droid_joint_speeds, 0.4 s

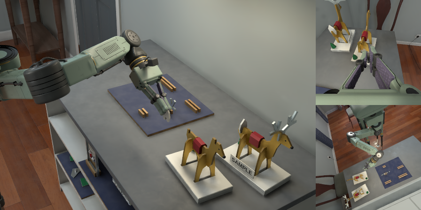R joints 81 114 -85 119 -117 108 112, 653 -320 1006, 15 -80 -57, -98 -19 1, 5. Torso joints 616. Base. Camera 165 -1212 1677, 39 74 -55, 89 -46 1

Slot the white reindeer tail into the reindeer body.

[0.44, -0.13, 0.27, 0.17, -0.18, -0.57, -0.71, 1.00, -0.003, 0.000, 0.000, 0.000]
